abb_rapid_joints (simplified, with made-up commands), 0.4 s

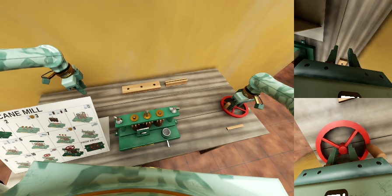R joints 64 44 -80 38 108 -78 -1, 511 -503 20, -2 0 -100, -27 96 0, 30. L joints 102 60 -121 93 116 -68 -21, 481 359 152, 5 -13 -99, 93 36 0, 32. Torso joints 376. Base. Camera 124 5 622, 57 4 -82, 6 -100 0
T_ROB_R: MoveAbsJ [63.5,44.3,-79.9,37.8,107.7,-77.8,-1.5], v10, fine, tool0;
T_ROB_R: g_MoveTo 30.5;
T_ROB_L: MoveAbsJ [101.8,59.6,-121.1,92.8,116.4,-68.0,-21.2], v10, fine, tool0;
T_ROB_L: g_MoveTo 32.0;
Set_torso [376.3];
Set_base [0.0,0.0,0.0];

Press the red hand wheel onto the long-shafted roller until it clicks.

T_ROB_R: MoveAbsJ [65.4,49.7,-80.3,49.2,107.1,-81.3,3.9], v150, fine, tool0;
T_ROB_R: g_MoveTo 0.0;
T_ROB_L: MoveAbsJ [101.8,59.7,-121.1,92.9,116.4,-68.0,-21.2], v10, fine, tool0;
Set_base [0.1,-0.1,0.0];
